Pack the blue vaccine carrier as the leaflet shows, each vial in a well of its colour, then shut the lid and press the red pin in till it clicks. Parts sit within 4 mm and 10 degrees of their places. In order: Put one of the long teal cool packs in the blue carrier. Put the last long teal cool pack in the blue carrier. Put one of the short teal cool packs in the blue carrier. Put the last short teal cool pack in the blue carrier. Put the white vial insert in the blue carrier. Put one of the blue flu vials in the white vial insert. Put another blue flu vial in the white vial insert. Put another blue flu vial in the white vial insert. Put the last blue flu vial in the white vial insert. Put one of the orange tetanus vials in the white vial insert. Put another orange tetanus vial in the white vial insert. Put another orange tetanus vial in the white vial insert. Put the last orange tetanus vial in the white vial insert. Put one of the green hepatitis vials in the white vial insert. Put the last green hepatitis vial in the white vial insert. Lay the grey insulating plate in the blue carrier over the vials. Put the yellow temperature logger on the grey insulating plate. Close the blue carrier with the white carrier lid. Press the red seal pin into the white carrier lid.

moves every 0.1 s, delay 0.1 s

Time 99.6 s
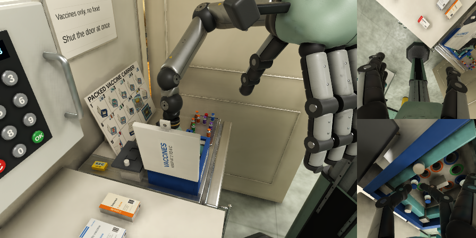C535 R493650396498599484577512563017t500481645i523601631m500516647r477597634e527536459 L531537305500600501469499595126t500576645i523426647m500426647r477426647e575463245

hold
R501497500r500502499
R501489500r500500501
R502480501m500501500r500502498
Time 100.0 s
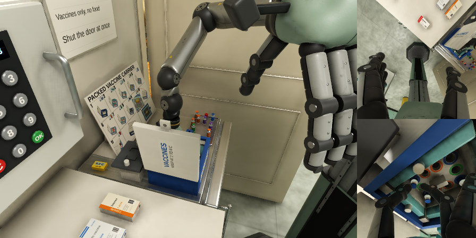C535 R493649397498599484577512563018t500480645i523601631m500517647r477598633e527536460 L531537305500600501469499595126t500576645i523426647m500426647r477426647e575463245

R507470510501499500500t500498500i500501499m500504500r500503497
R514465522502499499500i500502498r500505496
R521475534503498499500r500504497
R527489544504497498500
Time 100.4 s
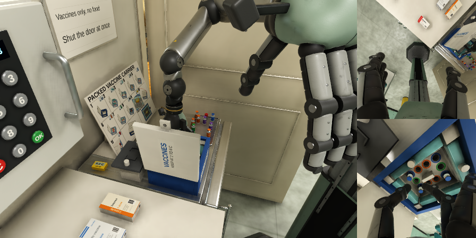C535 R497637403499599485576510564023t500479645i523600631m500520647r477601630e532530466 L531537305500600501469499595126t500576645i523426647m500426647r477426647e575463245

R530497550504497498500i500503497r500501499
R531500550504497498500
R531500550505497498500
R530499549505497499500i500504497
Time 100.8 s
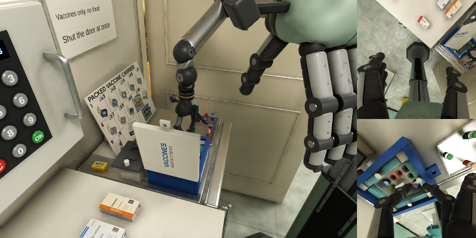C535 R510636425503600491573504568024t500479645i523600631m500520647r477601630e548526477 L531537306500600501469499595126t500576645i523426647m500426647r477426647e575463245

R531500549505497499500r500502498
R532500549504497498500i500502498
R532500550504497498500e538492511 Le499500501
R531500549505497498500e537493509
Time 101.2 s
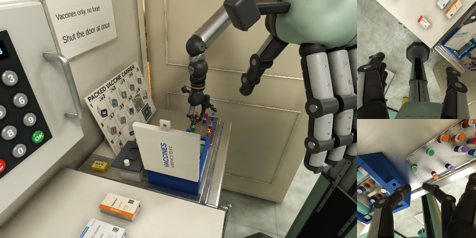C535 R524636448505600498570498571024t500479645i523603629m500520647r477601631e565520485 L531537305500600501469499595126t500576645i523426647m500426647r477426647e575463244

R531500550505497498500
R531501550505497499500
R531501550505497499500
R529502548505497498500e525491501
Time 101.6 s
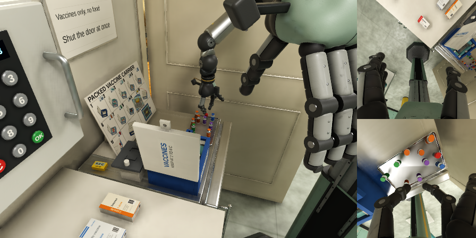C535 R538637470508600505566491574024t500479645i523603629m500520647r477601631e581516488 L531537305500600501469499595126t500576645i523426647m500426647r477426647e575463244

R526513541504497498500e512497500
R519525531503498500500e497501500
R512527518502499500500e488505500
R504523505e485508500
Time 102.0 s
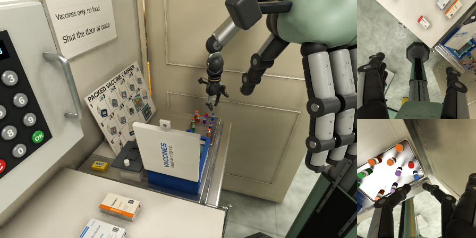C535 R548644487509599510563486576024t500479645i523603629m500520647r477601631e587514488 L531536305500600501469499595126t500576645i523426647m500426647r477426647e575463245

R502513500
R501503499
hold
hold
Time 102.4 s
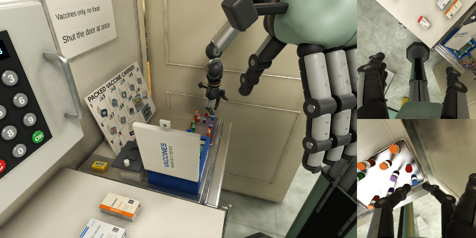C535 R548649487509599510563486576024t500479645i523603629m500520647r477601631e583516488 L531537305500600501469499595126t500576645i523426647m500426647r477426647e575463244

hold
hold
hold
hold
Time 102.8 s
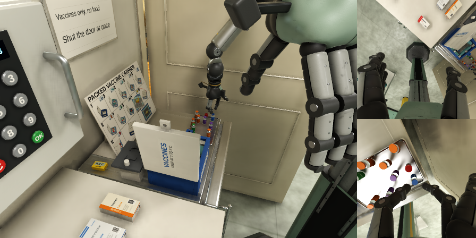C535 R548649487509599510563486576024t500479645i523603629m500520647r477601631e583516488 L531537305500600501469499595126t500576645i523426647m500426647r477426647e575463244

hold
R502499499
hold
hold
R502505499
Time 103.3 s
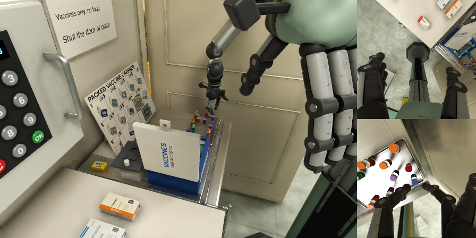C535 R548649487509599511563486576024t500479645i523603629m500520647r477601631e583516488 L531537305500600501469499595126t500576645i523426647m500426647r477426647e575463244

R502511499501499500500
R501513499
R502511499500500500500t500503500m500497500r500502498
R502506499t500506500m500494500
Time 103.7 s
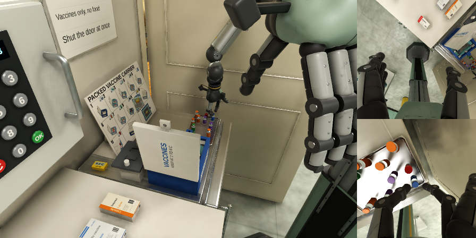C535 R549654487509599511562485577024t500479645i523603629m500520647r477601631e579518488 L531537305500600501469499595126t500576645i523426647m500426647r477426647e575463244

R501502499
Rt500506500m500494500r500502498
Rt500506500m500494500
Rt500502499m500497499
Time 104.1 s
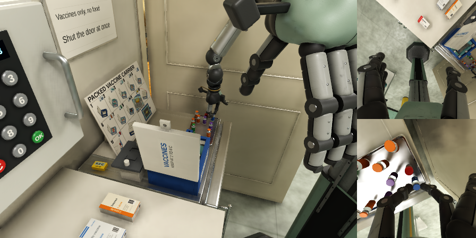C535 R549656487509599511563485577014t500484645i523603629m500515647r477600631e577518487 L531537305500600501469499595126t500576645i523426647m500426647r477426647e575463244

Ri500498502m500496498r500501499
Ri500496503
Rt500502499i500496503r500500499
R502498499i500497502
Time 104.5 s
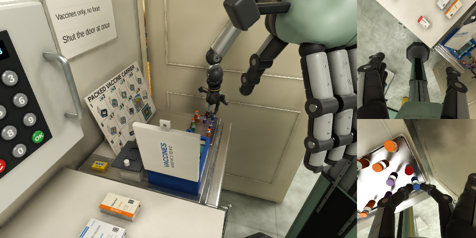C535 R549656487509599511563485577012t500484645i523601631m500514647r477599632e577518487 L531537305500600501469499595126t500576645i523426647m500426647r477426647e575463244

R502489499
R501478500i500499501m500497499r500502498
R501466500
R500457498500499500500
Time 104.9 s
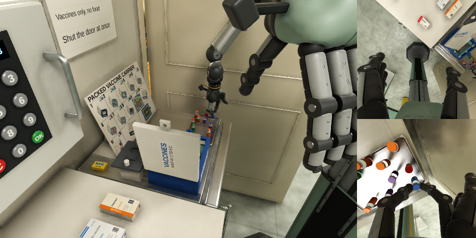C535 R549651487509599511563486577012t500484645i523598633m500514647r477596635e581516488 L531537305500600501469499595126t500576645i523426647m500426647r477426647e575463244

R495455489501495500500
R488459478502490499500
R479474465503484498500e484504500
R471488455503479498500e465514500
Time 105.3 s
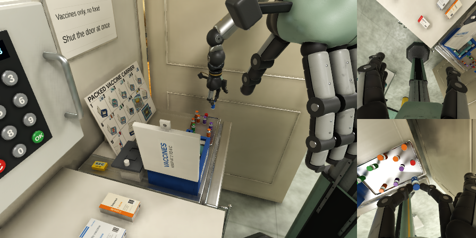C535 R546633482508599513557485581012t500484645i523597633m500514647r477595636e590510488 L532537305500600501469499595126t500576645i523426647m500426647r477426647e575463244

R467495449503477498500e450518497
R467497448504476498500e444521494
R469498448504476499500
R469497449504477500500
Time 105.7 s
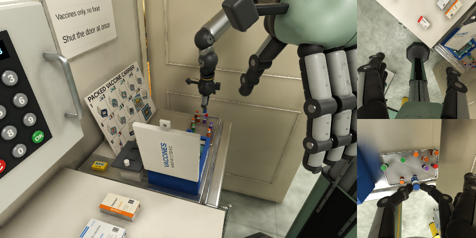C535 R532629462506598521526479594012t500484645i523597633m500514647r477595636e572517486 L531537305500600501469499595126t500576645i523426647m500426647r477426647e575463245

R470498449504477500500
R469498449504477501500
R470498450504477501500e445517467
R472499452504478501500e446508462
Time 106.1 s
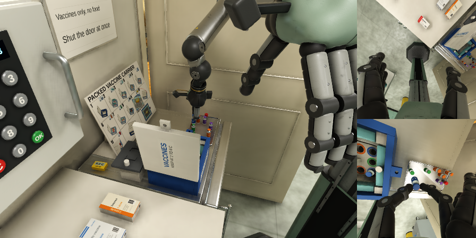C535 R517629440497596527492473596012t500484645i523597633m500514647r477595636e547526477 L531537305500600501469499595126t500576645i523426647m500426647r477426647e575463244

R473503455504479502500e449499459
R475510456503480502500e452495453
R482522468502485501500e464498459
R491534482501491501500e478508470
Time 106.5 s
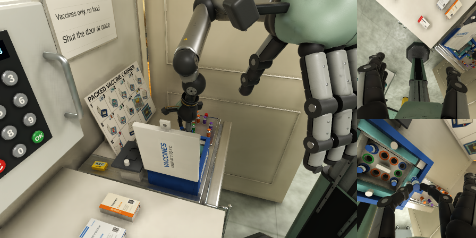C535 R503631420486594530462467586012t500484645i523597633m500514647r477595636e525527459 L531537305500600501469499595126t500576645i523426647m500426647r477426647e575463245

R497535492e489515481
R501526498e497515492
R503515500
hold
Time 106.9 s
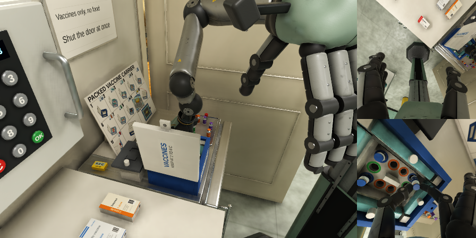C535 R500645415483594530455465583012t500484645i523597633m500514647r477595636e518532450 L531537305500600501469499595126t500576645i523426647m500426647r477426647e575463245

R501499499500500500500
hold
R501499499
hold
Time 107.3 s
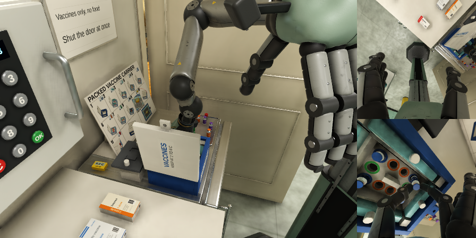C535 R500646415483594530455466583012t500484645i523597633m500514647r477595636e518533450 L531537305500600501469499595126t500576645i523426647m500426647r477426647e575463245

hold
hold
R502501500501500500500
R503503499
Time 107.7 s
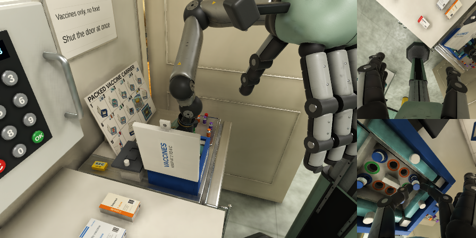C535 R500646415483594530455466583012t500484645i523597633m500514647r477595636e518533450 L531537305500600501469499595126t500576645i523426647m500426647r477426647e575463245

R502503499
R502502499
R502502498
R502501498
